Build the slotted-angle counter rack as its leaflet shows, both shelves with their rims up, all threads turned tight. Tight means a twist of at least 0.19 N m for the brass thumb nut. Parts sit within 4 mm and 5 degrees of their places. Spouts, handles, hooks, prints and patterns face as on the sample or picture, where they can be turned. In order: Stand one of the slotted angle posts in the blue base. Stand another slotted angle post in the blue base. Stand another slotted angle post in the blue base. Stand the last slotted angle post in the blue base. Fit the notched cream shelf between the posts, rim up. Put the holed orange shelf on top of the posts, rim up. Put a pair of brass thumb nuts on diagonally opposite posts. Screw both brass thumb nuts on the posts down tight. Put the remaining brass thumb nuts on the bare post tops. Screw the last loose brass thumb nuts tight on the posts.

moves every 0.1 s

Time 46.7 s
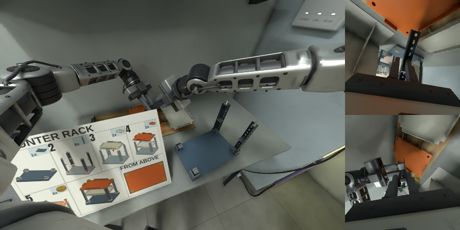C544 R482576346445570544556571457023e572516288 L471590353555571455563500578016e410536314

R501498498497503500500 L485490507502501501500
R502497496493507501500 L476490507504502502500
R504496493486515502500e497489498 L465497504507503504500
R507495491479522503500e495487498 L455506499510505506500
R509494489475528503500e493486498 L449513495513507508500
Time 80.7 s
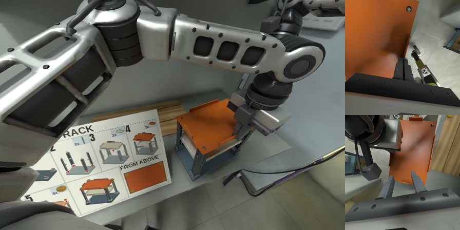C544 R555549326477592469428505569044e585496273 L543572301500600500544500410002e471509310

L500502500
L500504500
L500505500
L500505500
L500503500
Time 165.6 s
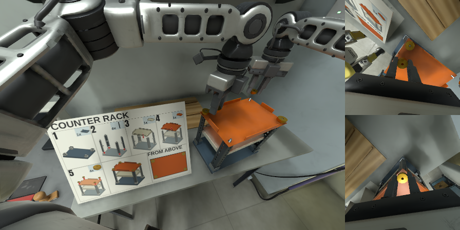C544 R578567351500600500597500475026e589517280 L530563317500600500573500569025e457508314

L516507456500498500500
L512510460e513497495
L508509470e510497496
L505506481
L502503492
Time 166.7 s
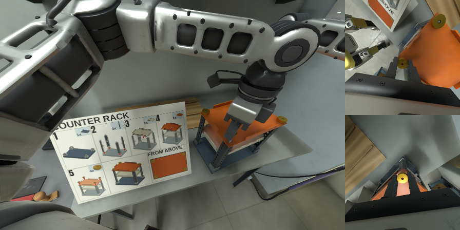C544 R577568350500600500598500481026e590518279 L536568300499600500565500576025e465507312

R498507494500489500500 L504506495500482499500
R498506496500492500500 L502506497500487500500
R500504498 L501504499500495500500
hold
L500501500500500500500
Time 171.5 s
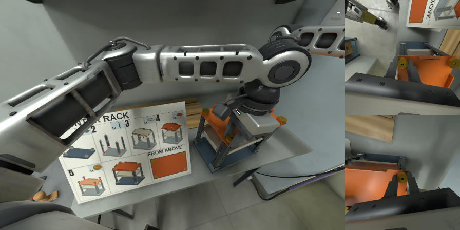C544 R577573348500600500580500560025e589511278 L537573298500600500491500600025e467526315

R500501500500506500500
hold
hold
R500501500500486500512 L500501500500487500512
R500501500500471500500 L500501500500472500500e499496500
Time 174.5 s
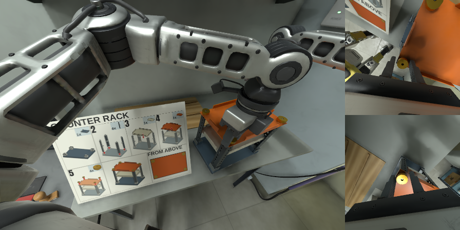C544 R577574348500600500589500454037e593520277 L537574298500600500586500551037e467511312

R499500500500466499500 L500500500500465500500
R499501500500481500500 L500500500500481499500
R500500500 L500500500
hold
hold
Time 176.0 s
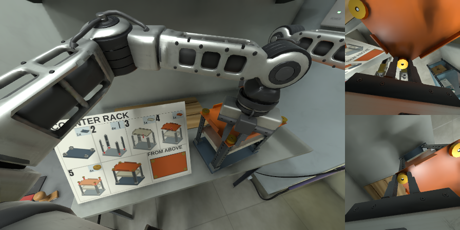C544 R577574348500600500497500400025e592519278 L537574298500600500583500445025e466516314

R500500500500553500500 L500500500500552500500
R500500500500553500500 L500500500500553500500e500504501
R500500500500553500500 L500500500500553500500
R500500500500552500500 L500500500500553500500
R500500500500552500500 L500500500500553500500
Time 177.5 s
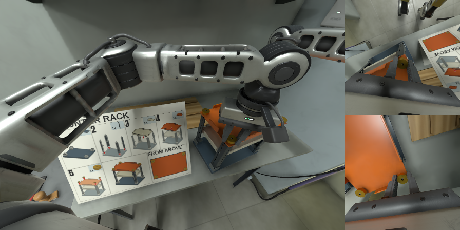C544 R577574348500600500490500599025e591514278 L537574298500600500410500543025e467525315

R500500500500553500500 L500499500500553500500
R500500500500553500500 L500499500500553500500
R500500500500551500500 L500499500500551500500e500500500
R500500500500543500500 L500499500500543500500
R500499500500532500500 L500499500500532500500
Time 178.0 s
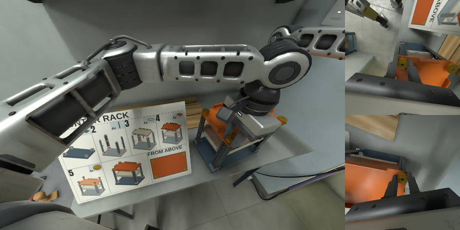C544 R577574348500600500574500567025e590512278 L537574298500600500481500598025e467525315

R500499500500517500500e498495500 L500499500500518500500
hold
R500499500500501500500
hold
hold
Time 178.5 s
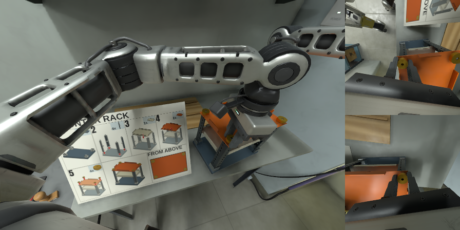C544 R577574348500600500584500554025e589511278 L537574298500600500497500600025e467526315

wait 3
R500499499 L500498499
hold
hold
R500498499500486500512 L500498499500487500512
R500498500500472500500 L500498499500472500500
R500499500500459500500 L499499499500459500500
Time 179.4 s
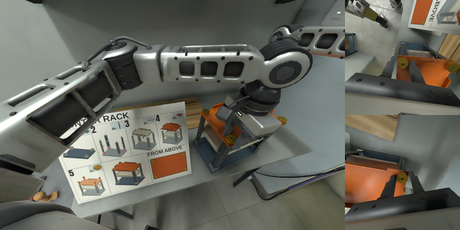C544 R577573348500600500565500576037e589511278 L537573298500600500469500595037e467526315

R500501499500448500500 L499501500500449500500e499496500
R500501500500444500500 L500501501500444500500
R500500500500443500500 L500500500500443500500
R500500500500443500500 L500500500500443500500
R500500500500443500500 L500500500500443500500e498495500
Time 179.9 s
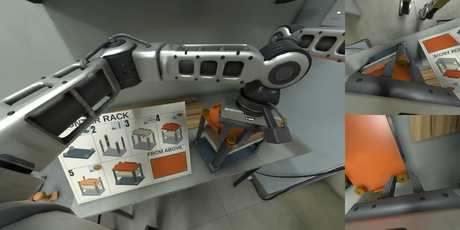C544 R577573348500600500465500594037e591514278 L537574298500600500402500520037e467524315

R500501500500443500500 L500500500500443500500
R501500500501443500500 L500500500500443500500
R500500500501443500500 L500500500500443500500e501495499
R500500500500444499500 L500500500500443500500
R500500500500444499500e499500501 L500500500500443500500
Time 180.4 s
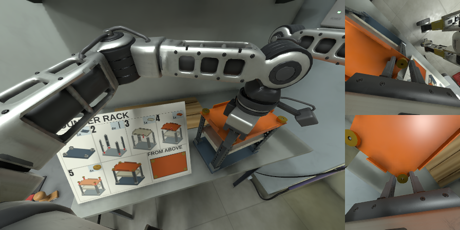C544 R577573348500600500401500515037e592516278 L537573298500600500436500423037e467521315

R500500500500443500500 L500500500500443500500
R500500500500443500500 L500500500500443500500e499492499
R500500500500443500500 L500500500500443500500
R500499500500443500500 L500499500500443500500
R500500500500443500500 L500500500499444499500
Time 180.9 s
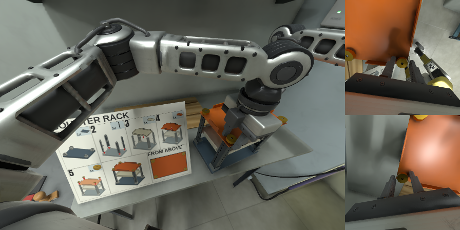C544 R577573348500600500441500420037e592517278 L537573298500600500538500407037e467519314

R500501500500443500500 L500500500500444499500e499493499
R500501500500443500500 L499500500500443500500
R500499500500443500500 L500500500500443500500
R500500500500443500500 L500500500499443500500e500491498
R500500500500443500500 L500500500500443500500
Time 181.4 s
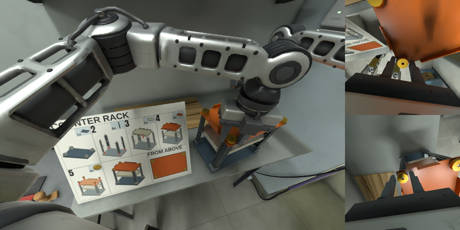C544 R577573348500600500543500410037e592519278 L537573298500600500599500489037e466515314

R500500500500444499500 L500500500500443500500
R500500500500444500500 L500500500500443500500
R500500500500445500500 L500500500500445500500e500490497
R501500500500454500500 L500500500500454500500
R500500500500465500500 L500499500500466500500
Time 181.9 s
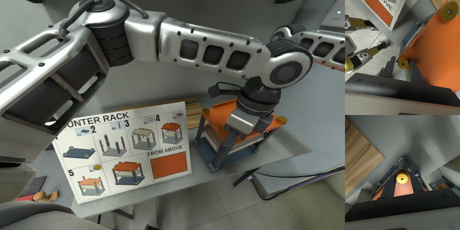C544 R577573348500600500599500483037e593521278 L537573298500600500565500576037e467510312

R499500500500481500500 L500500500500481499500
R499500500500494500500
hold
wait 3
R500501500
L500501500
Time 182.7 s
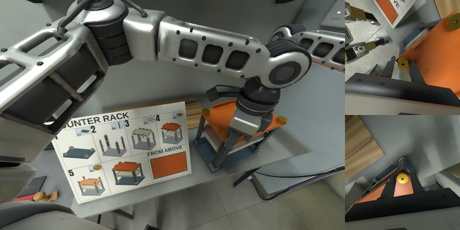C544 R577573348500600500600500494037e593521278 L537573298500600500557500582037e466510312

hold
hold
hold
R500500500500512500486e499495500 L501500500500512500486
R500500500500526500500 L501500500500526500500
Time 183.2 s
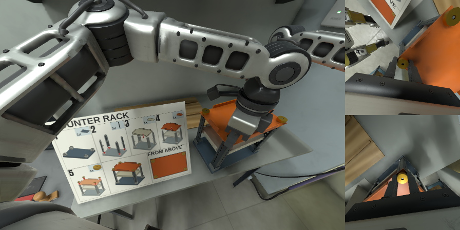C544 R577574348500600500599500487025e593520278 L537574298500600500563500578028e466510312

R500500500500538500500 L500500500500539500500
R500500500500547500500 L500500500500548500500e500506502
R500500500500552500500 L500500500500552500500
R500500500500553500500 L500500500500552500500
R500499500500553500500 L500500500500552500500
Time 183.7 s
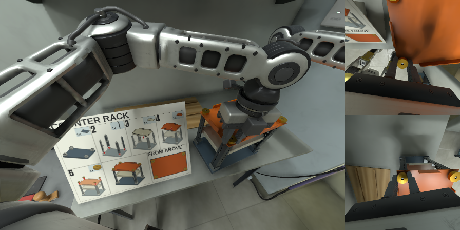C544 R577574348500600500545500411025e592519278 L537574298500600500600500492025e466515313

R500499500500553500500 L500500500500553500500e500505501
R500499500500553500500 L500500500500553500500
R500499500500553500500 L500500500500553500500
R500499500500553500500 L500499500500553500500
R500499500500552500500 L500499500500553500500e500504501
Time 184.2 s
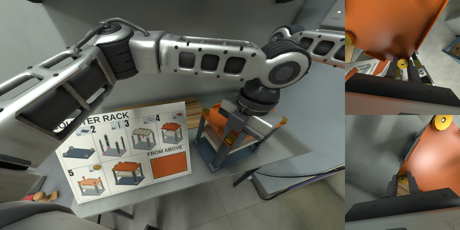C544 R577574348500600500458500409025e592518278 L537574298500600500555500417025e466518314

R500499500500552500500 L500499500500553500500
R500499500500553500500 L500499500500553500500
R500499500500553500500e498494500 L500499500500553500500e500503500
R500499500500553500500 L500499499500553500500
R500499500500553500500 L500499499500553500500
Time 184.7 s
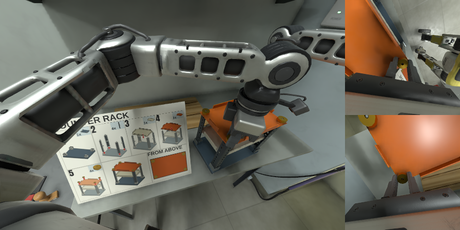C544 R577574348500600500401500486025e591516278 L537574298500600500459500409025e467521315

R500499500500553500500 L500499499500553500500
R500499500500553500500 L500499499500553500500e501502500
R500499500500553500500 L500499499500553500500
R500499500501552500500 L500499499500553500500
R500499500500552500500 L500499499500553500500
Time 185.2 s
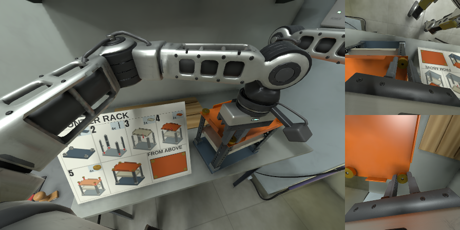C544 R577574348500600500435500576025e591515277 L537574298500600500401500485025e467523315

R500499500500553500500 L500499499499552500500e500501500
R499499500500553500500 L500499499499552500500
R499499500500553500500e497493500 L500499499500553500500
R499499500500553500500 L500499499500553500500
R500499499500553500500 L500499499500553500500
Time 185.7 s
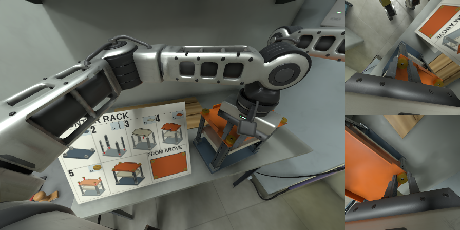C544 R577574348500600500529500596025e590513278 L537574298500600500434500575025e467525315

R500499499500551500500 L500499500500551500500
R500499500500542500500 L500499500500543500500e500500500
R500499500500532500500 L500499500500532500500
R500499500500518500500 L500499500499518500500
hold
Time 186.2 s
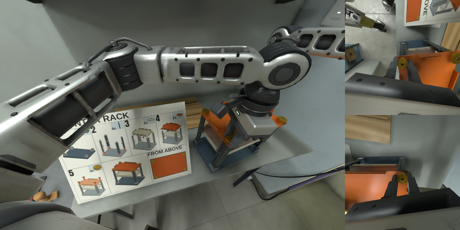C544 R577574348500600500583500556025e589511278 L537574298500600500497500600025e467526315

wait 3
L499499499
R500498499 L499498499
hold
hold
R500498500500487500512 L499498499500487500512
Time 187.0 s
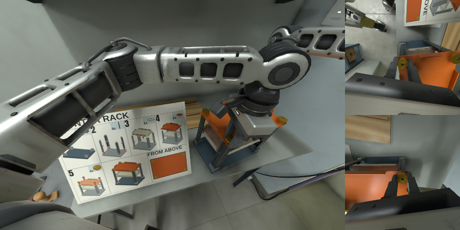C544 R577574348500600500583500556025e589511277 L537574298500600500497500600025e467526315

R500498500500472500500 L499498499500472500500
R499499499500458500500 L500498500500458500500
R500501499500449500500 L500500501500449500500e498494500
R500501500500445500500 L500501500500444500500
R500500500500443500500 L500500500500443500500
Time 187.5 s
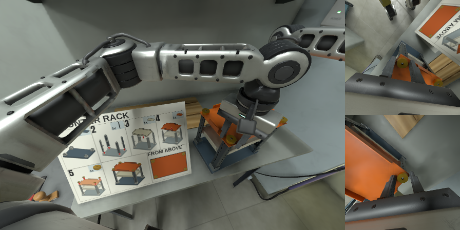C544 R577573348500600500518500598037e590513277 L537573298500600500426500567037e467524315

R500500500500443500500 L500500500500443500500
R500501500500443500500e501501500 L500500500500443500500e500495498
R500500500500443500500 L500500500500443500500
R500499500500443500500 L500500500500443500500
R500500500500443500500 L500500500500443500500
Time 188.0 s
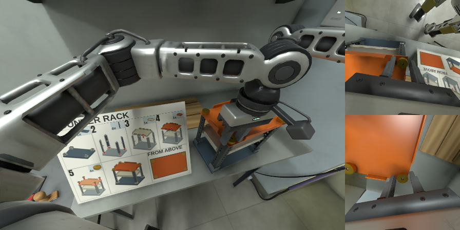C544 R577573348500600500422500562037e591515278 L537573298500600500406500466037e467523315

R500500500500443500500 L500500500500443500500e501494499
R500500500500444500500 L500500500500444500500
R500500500501444500500 L500500500500444500500
R500500500501443500500 L500500500499443500500e500494499
R500500500500443500500 L500500500499443500500
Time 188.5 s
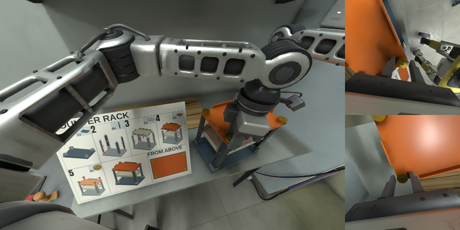C544 R577573348500600500408500461037e592517277 L537573298500600500485500401037e467520315

R500500500500443500500 L500500500500443500500
R500500500500443500500 L500500500500443500500e500494499
R500500500500443500500 L500500500500443500500
R500500500500444500500 L500500500500443500500
R500500500500444500500 L500500500500443500500e500491498
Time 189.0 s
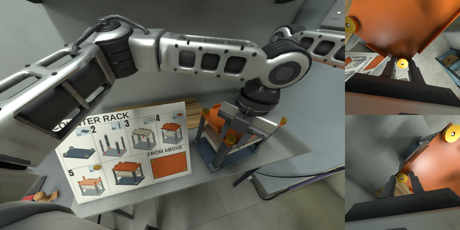C544 R577573348500600500480500402037e592519278 L537574298500600500573500432037e467517314

R500500500500443499500 L500500500500443500500
R501500500500443499500 L500499500500443500500
R500500500500443500500e500499500 L500500500500443500500e499492498
R500500500500443500500 L500500500500443500500
R500500500500445500500 L500499500500445500500
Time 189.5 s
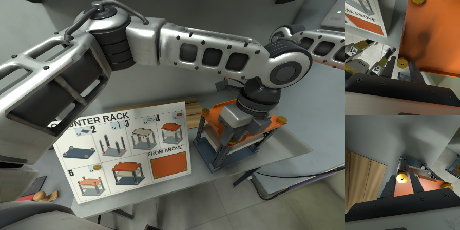C544 R577573348500600500577500436037e592520278 L537574298500600500595500532037e467512313

R500501500500454500500 L500500500500454500500e500491497
R500500500500466500500 L500500500500466500500
R500500500500481500500 L500500500500482499500
L500500500500494500500
hold
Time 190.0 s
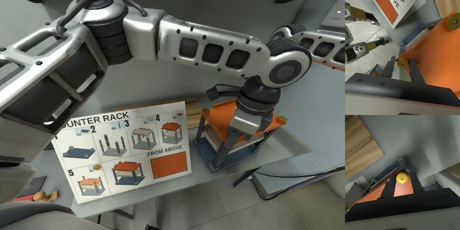C544 R577573348500600500600500494037e593520278 L537573298500600500557500582037e467509312

hold
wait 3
R499500500 L500501500
hold
hold
hold
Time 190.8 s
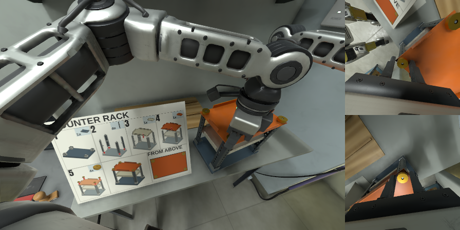C544 R577573348500600500600500494037e593520278 L537574298500600500557500582037e467510312

R500500500500512500486 L500500500500512500486
R500500500500526500500 L500500500500526500500
R500500500500538500500 L500500500500539500500
R500500500500547500500 L500500500500548500500e499506502
R500500500500552500500 L500500500500552500500
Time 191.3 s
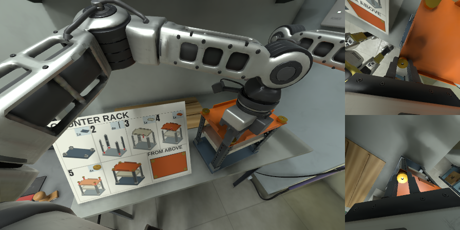C544 R577573348500600500583500444025e593520278 L537573298500600500592500540025e467512313

R501500500500553500500 L500500500500552500500
R501500500500553500500e499495500 L500500500500552500500
R500500500500553500500 L500500500500553500500
R500500500500553500500 L500500500500553500500e498506502
R500500500500553501500 L500500500500553500500
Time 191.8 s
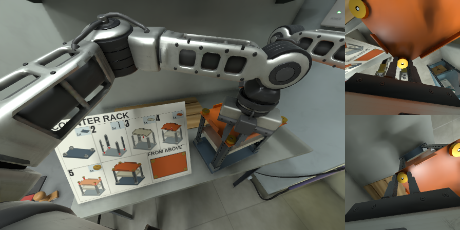C544 R577574348500600500507500400025e592519278 L537574298500600500589500454025e467517314

R500500500500553501500 L500500500500553500500
R501500500500553500500 L500500500500553500500e500504501
R501500500500552500500 L500500500500553500500
R500500500500552500500 L500499500500552500500
R500500500500553500500 L500499500500552500500
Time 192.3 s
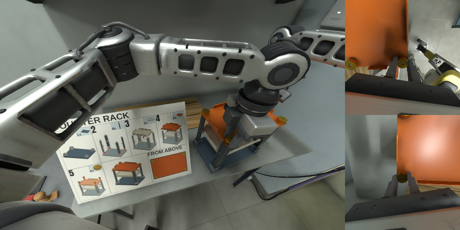C544 R577574348500600500414500448025e592518278 L537574298500600500499500400025e466520315

R500500500500553500500 L500499500500553500500e501503500
R500500499500553500500e499494499 L501499499500553500500
R500500499500553500500 L500499499500553500500
R500500500500553500500 L500499499500553500500
R500500500500552500500 L500499499500553500500
